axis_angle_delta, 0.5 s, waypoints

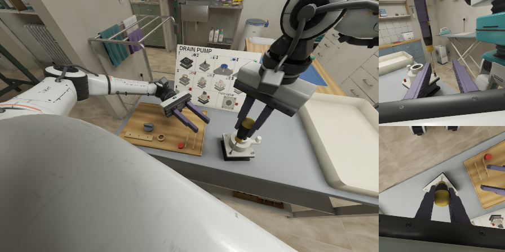R 403 18 234, 0 0 -100, 26 97 0, 29. L 400 156 164, -26 -96 -5, -96 27 0, 50. Base. Head 32 52. Camera 133 39 527, 52 32 -79, 53 -85 0

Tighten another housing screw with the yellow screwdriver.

right position: 0.0 0.0 0.4; rotation: 0.01 0.00 -1.00 18.8; gripper: 1.9
left position: 0.0 0.0 0.0
